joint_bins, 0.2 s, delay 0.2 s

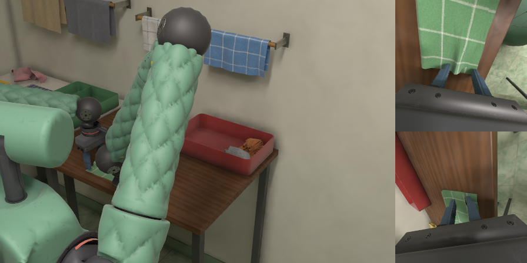R joints 143 -6 -131 131 -110 50 49, 568 117 32, 64 0 -77, -77 -1 -64, 25. L joints 123 69 -123 130 96 -81 -33, 578 348 20, 0 0 -100, -100 1 0, 50. Torso joints 456. Camera -357 -710 903, 73 48 -48, 56 -83 2

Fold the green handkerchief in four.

133 133 131 132 138 125 121 58 132 129 130 128 131 123 128 117 129
